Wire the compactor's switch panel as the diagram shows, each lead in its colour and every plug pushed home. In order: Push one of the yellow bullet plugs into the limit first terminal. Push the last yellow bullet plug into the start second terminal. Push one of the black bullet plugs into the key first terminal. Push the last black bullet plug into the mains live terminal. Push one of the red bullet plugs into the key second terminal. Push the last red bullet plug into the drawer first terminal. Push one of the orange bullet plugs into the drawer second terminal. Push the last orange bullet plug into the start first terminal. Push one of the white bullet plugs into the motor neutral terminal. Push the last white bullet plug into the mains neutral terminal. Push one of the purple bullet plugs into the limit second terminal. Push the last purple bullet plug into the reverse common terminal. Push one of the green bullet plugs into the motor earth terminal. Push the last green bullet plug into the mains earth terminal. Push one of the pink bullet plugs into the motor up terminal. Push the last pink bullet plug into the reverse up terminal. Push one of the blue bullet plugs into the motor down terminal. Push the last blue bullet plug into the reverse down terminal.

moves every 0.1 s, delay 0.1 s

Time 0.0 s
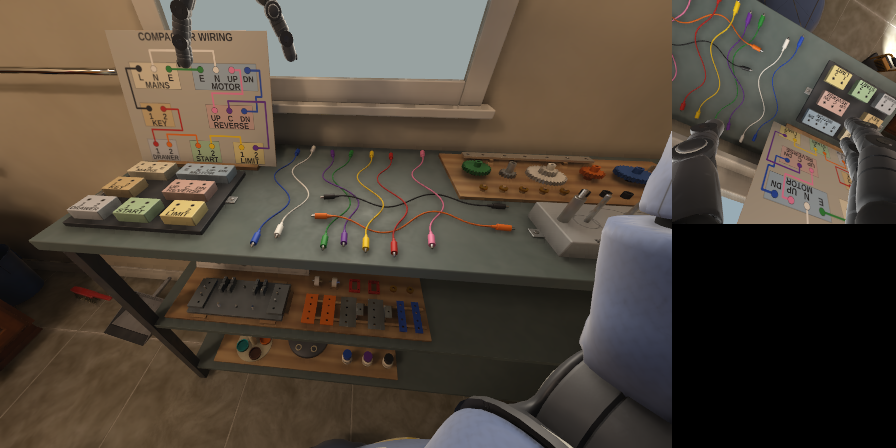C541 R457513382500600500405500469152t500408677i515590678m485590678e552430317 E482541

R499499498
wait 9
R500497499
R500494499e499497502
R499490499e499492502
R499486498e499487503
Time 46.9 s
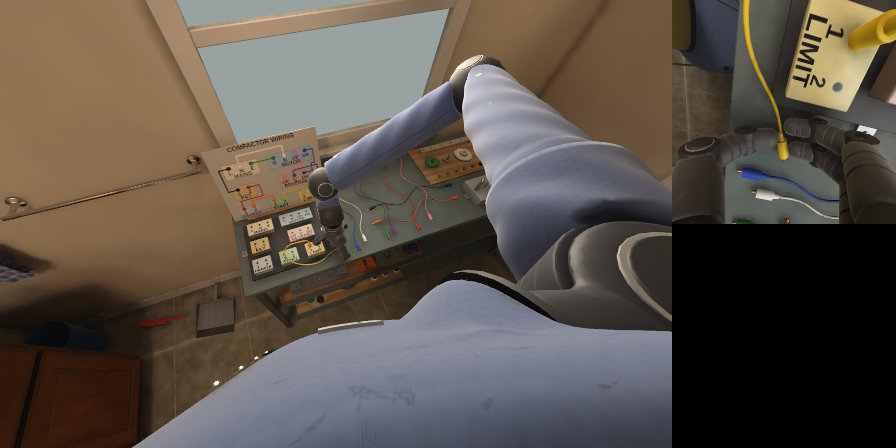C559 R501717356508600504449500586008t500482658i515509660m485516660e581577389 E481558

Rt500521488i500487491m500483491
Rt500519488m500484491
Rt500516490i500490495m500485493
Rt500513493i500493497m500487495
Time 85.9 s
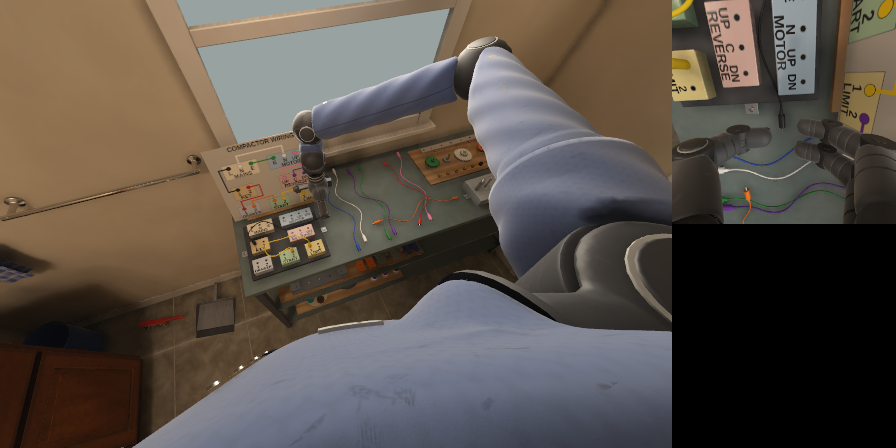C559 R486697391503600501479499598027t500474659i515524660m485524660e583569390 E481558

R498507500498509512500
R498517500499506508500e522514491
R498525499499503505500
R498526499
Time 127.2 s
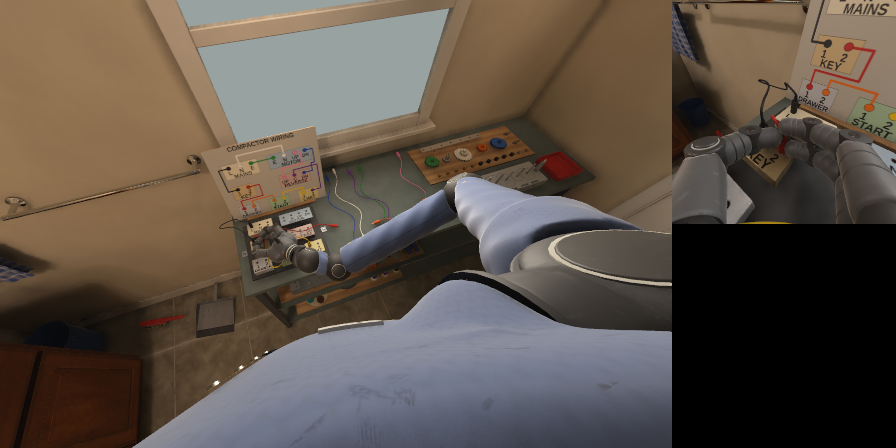C559 R430701359425540553558500581000t500486659i515505658m485512661e592636358 E481558

R501500498t500487501i500522502m500513500
Rt500493500i500513501m500507500
Rt500499499i500504501m500502500
Ri500499500
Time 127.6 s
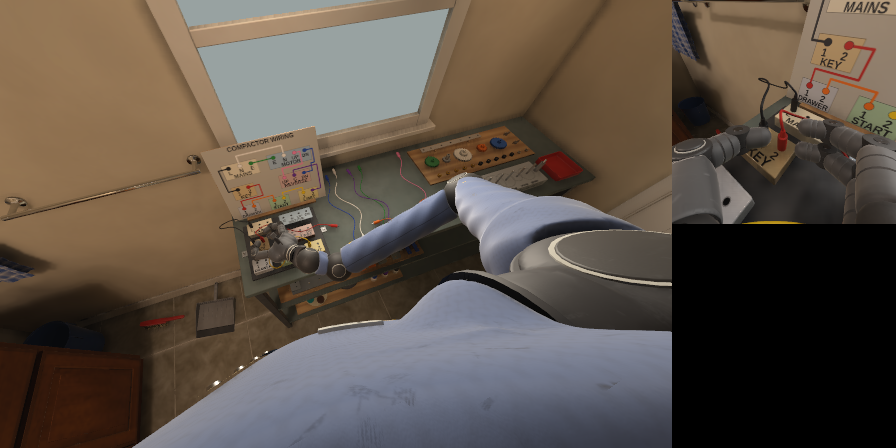C559 R430701359426541553558500581029t500473659i515526660m485524660e593636358 E481558

R501496497
R503492495i500499500e503496502
R507484493e508492503
R511476493e514488504
R520472497500497498500e527474509
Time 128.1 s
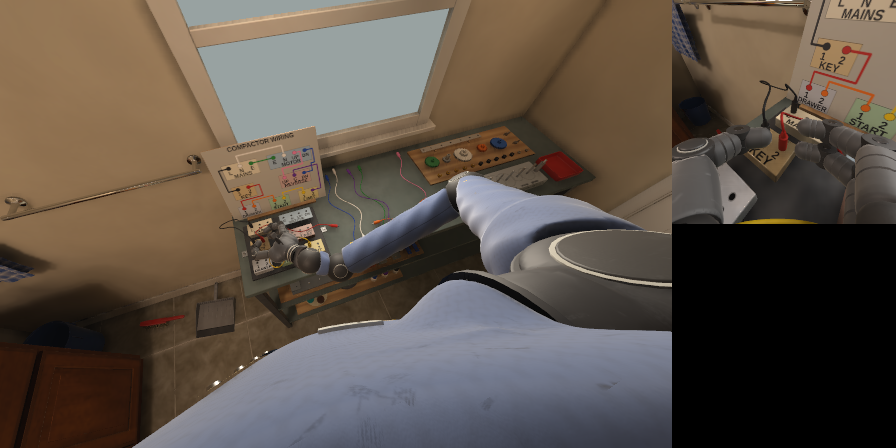C559 R432698358426541553558500581028t500474658i515525660m485524660e594634358 E481558

R528472503499494496500e539458515
R536474511498490494500e551438519
R542479517498487493500e557426517
R547483521497485493500e558420511
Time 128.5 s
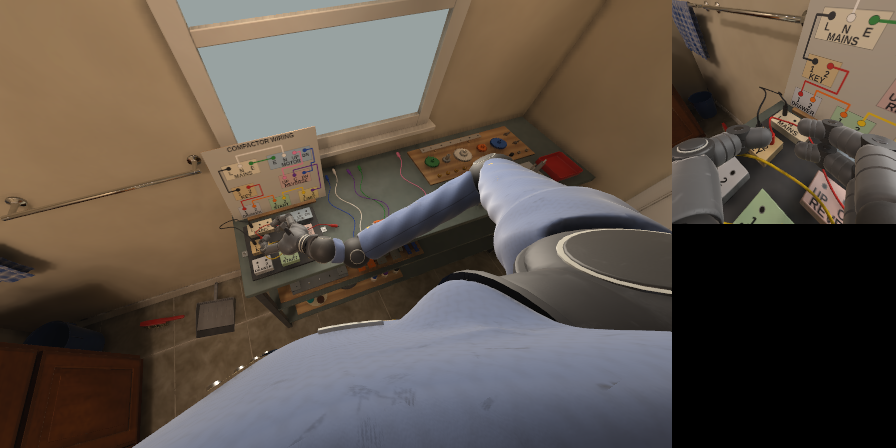C559 R444687359424545547551498586028t500474658i515525660m485524660e609619363 E481558

R549484523496483493500e558420503
R551485524496482494500e555426494
R552485525497481494500e549434488
R549486524497482493500e540443487
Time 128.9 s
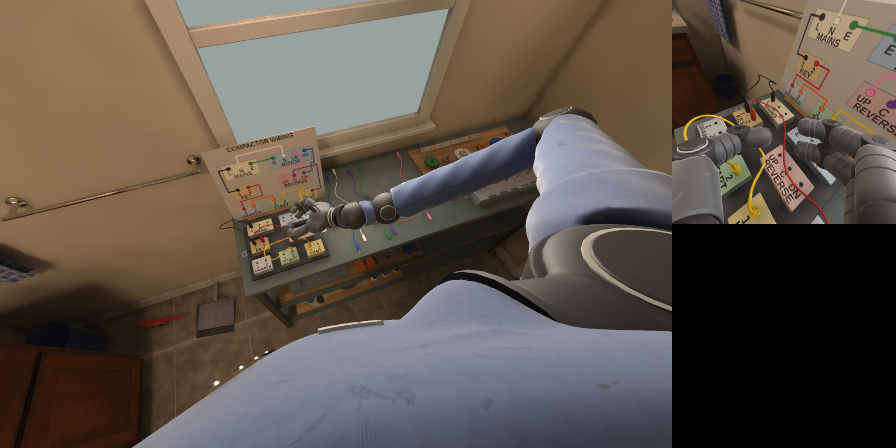C559 R463680368420553527531497595028t500474658i515525660m485524660e631588364 E481558

R544487521497484490500e528452490
R534491515499486483500e508458502
R525494510501488476500e489460516
R516498506502491472500e470462529
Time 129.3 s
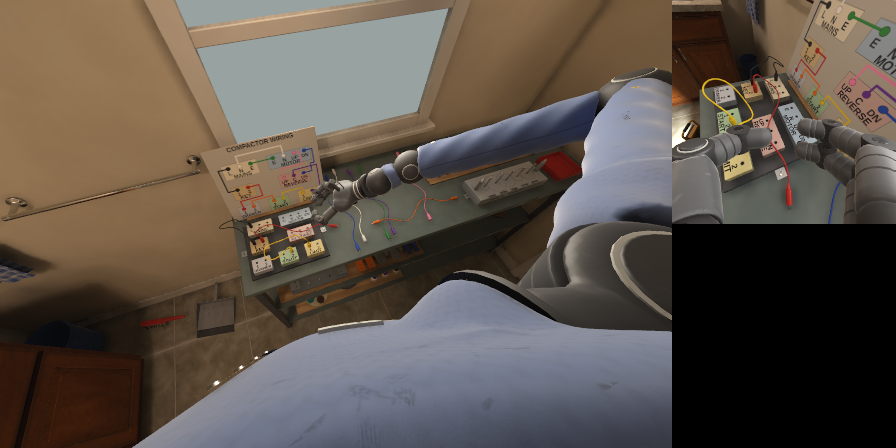C559 R482676376424565508507497600028t500474658i515525660m485524660e642568361 E481558

R510500503502492470500
R507500501503493468500e441473542
R507501501502493468500e435490539
R507501501502493467500e430505537
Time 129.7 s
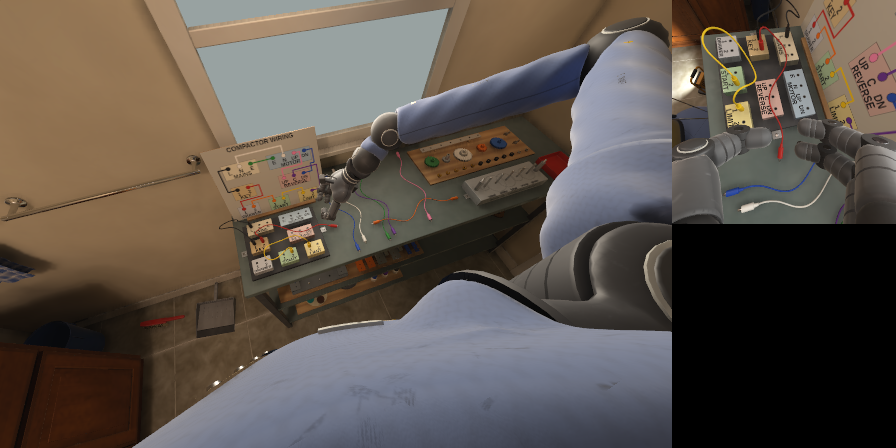C559 R488677377455589503493493600028t500474658i515525660m485524660e626554374 E481558

R505503500501494472500e437520528
R502505499501496480500e454533516
R502508499501497485500e470548506
R503507500500497487500e473545503
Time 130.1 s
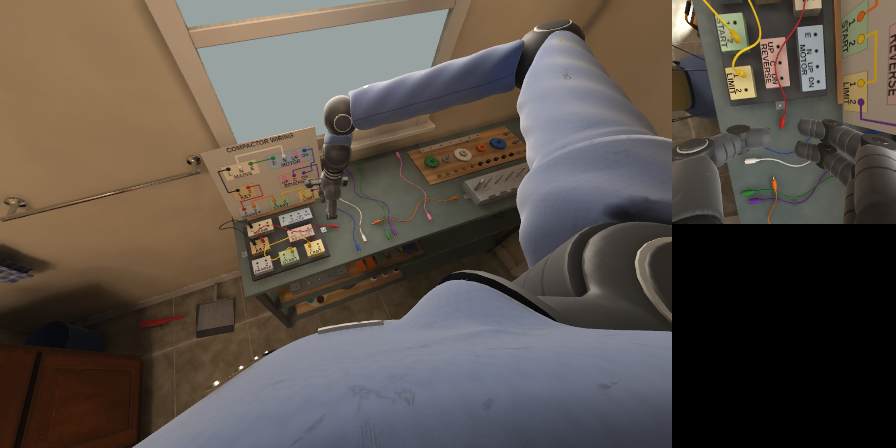C559 R492679378487599502483496598028t500474658i515525660m485524660e604562385 E481558

R503511499500497488500e472532504
R501522499500498490500e471516506
R500533498500499492500e472501508
R500539499e476490508
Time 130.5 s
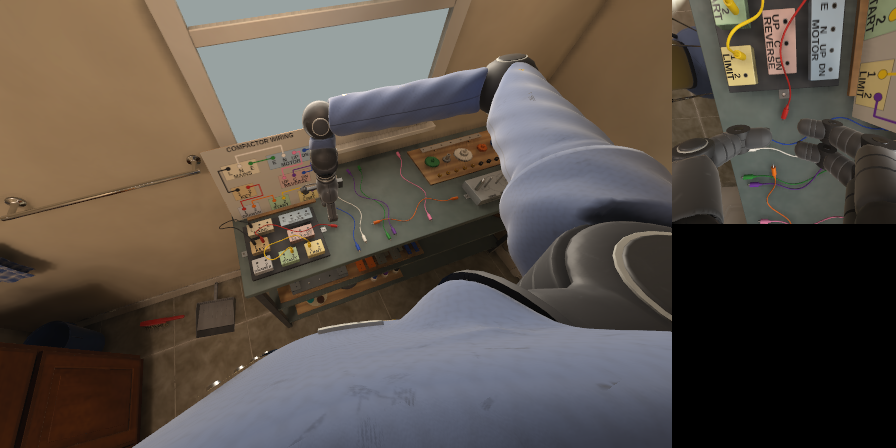C559 R494683378503600502478499598028t500474658i515525660m485524660e593575386 E481558

R501541500e481487507
R502539500501500500500e489499503
R502533499
R501523499
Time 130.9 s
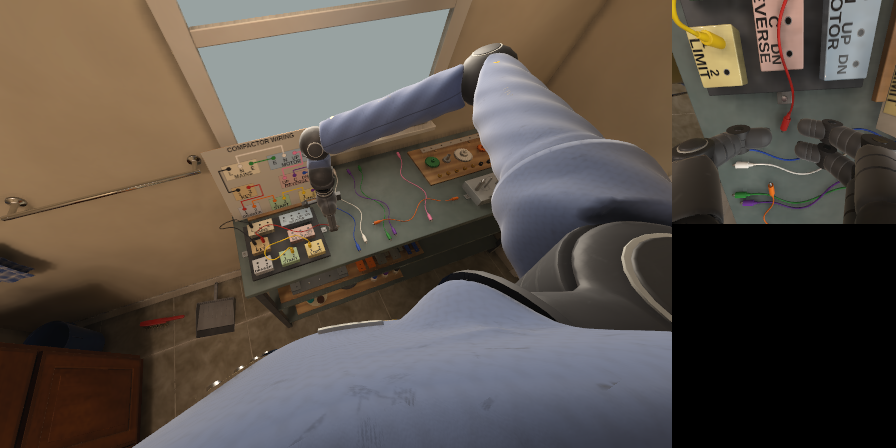C559 R495701378509600502478501597028t500474658i515525660m485524660e584572389 E481558

R500514499
R499505498
R499501498
hold
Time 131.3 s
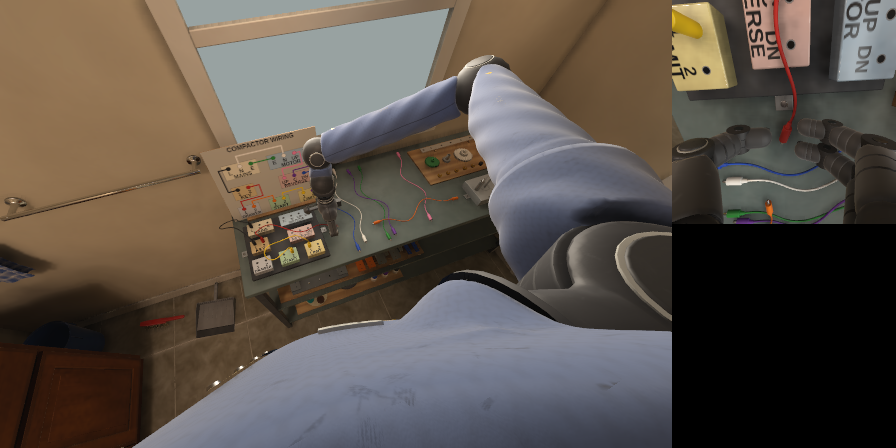C559 R495711378509600502478500597028t500474658i515525660m485524660e584577388 E481558

hold
R499500499498495507500t500505500i500495500m500495500
R498502499495490514500
R499503500494488517500i500495500m500495500e552503484
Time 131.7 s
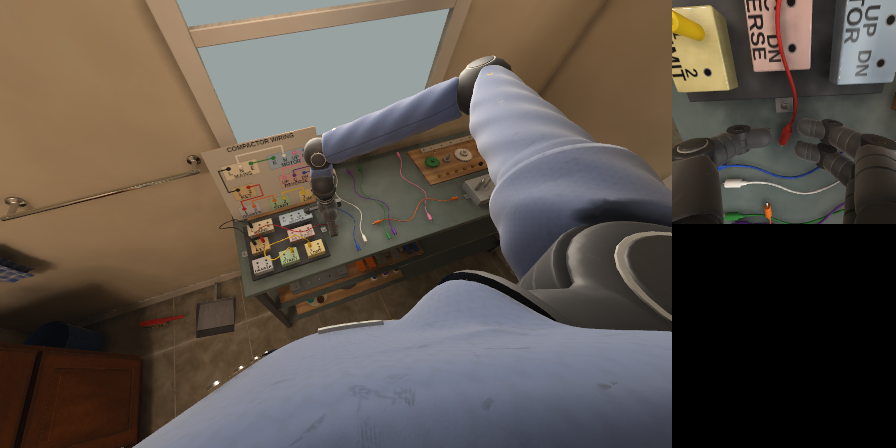C559 R495711378507600502477500597027t500475658i515524660m485524660e587578388 E481558

R498502501495488517500t500503500i500495500m500495500
R497501500497492512500i500495500m500495500
Rt500503500i500495500m500495500
R497502499t500503500i500495500m500495500
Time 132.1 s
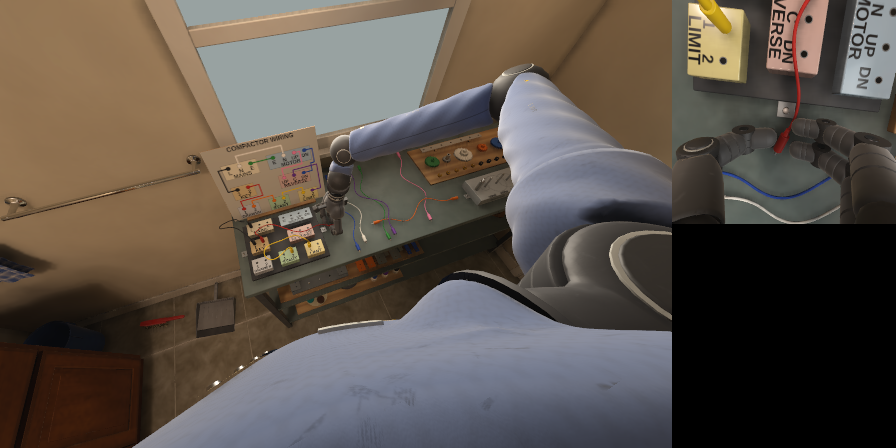C559 R493712379485599493460500592014t500480658i515517660m485517660e603579382 E481558

R498506499t500504500i500495500m500495500
R500505499500502500500t500504500i500495500m500495500
R500501499500505500500t500504500i500495500m500495500
R500498499500507500500t500499500i500495500m500499500
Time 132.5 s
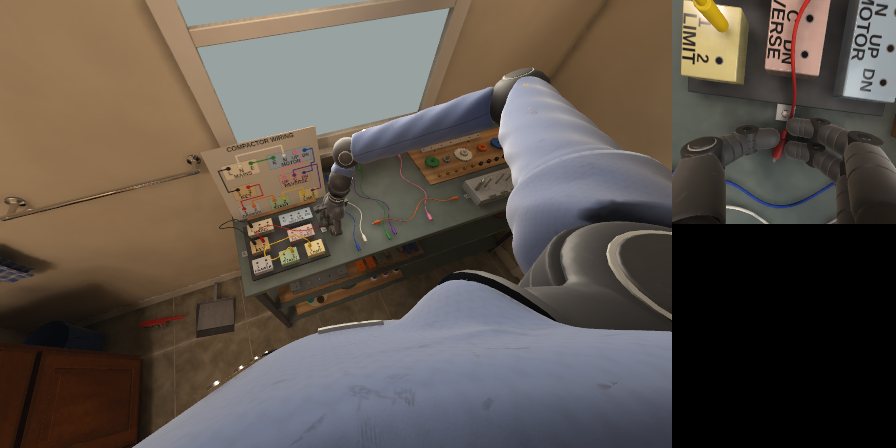C559 R493714379484598493461500592005t500484659i515511660m485511660e604580381 E481558

R500499499500507500500i500495500m500500499
R500500499500507500500i500495500
R499499499500507500500t500505498i500498499m500496498
Rt500513493i500493495m500490495
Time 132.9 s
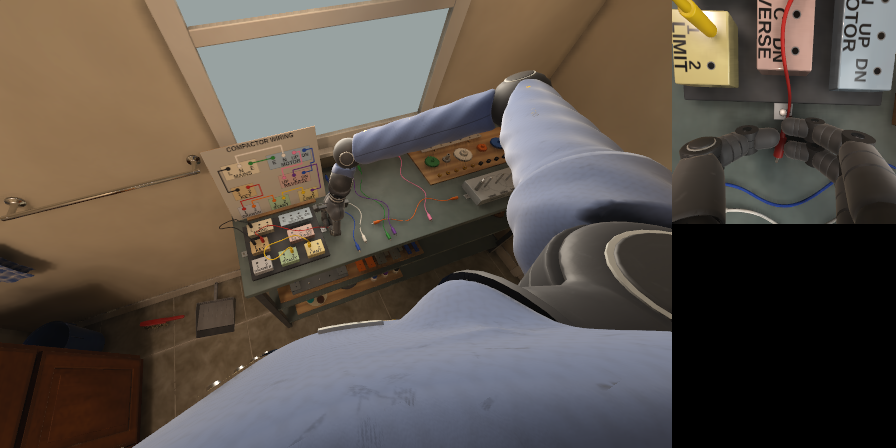C559 R493714379483598494470500595003t500483659i515505660m485511660e605581381 E481558

Rt500520488i500489491m500484491
Rt500520486i500488491m500480488
Rt500519488i500491495m500477486
Ri500491495m500475483
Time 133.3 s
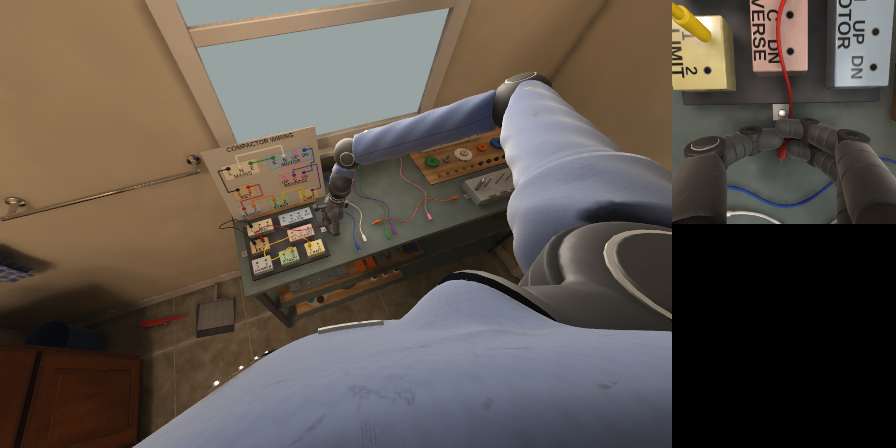C559 R493714379483598495474500597000t500489657i515499655m485514663e606582381 E481558

Rt500516491m500474482
Ri500491495m500473482
hold
hold
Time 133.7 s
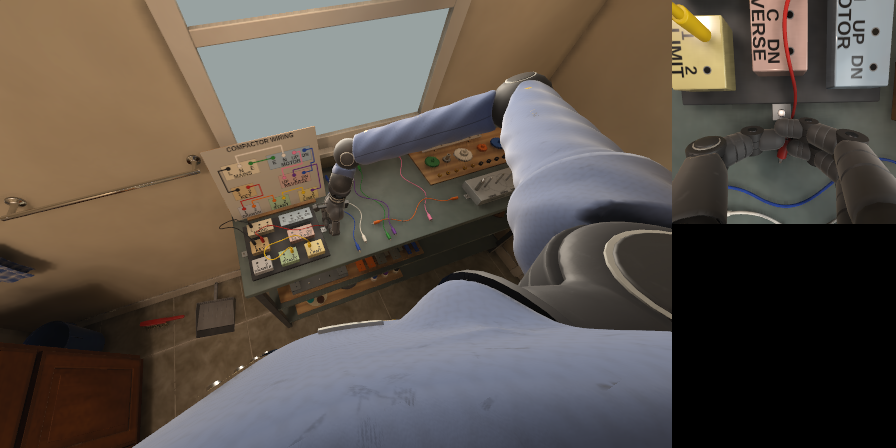C559 R493714379483598495474500596000t500490656i515499656m485514664e606582380 E481558

Rm500472480
hold
R500495498
R499490498e502493501
R499484498e504490501
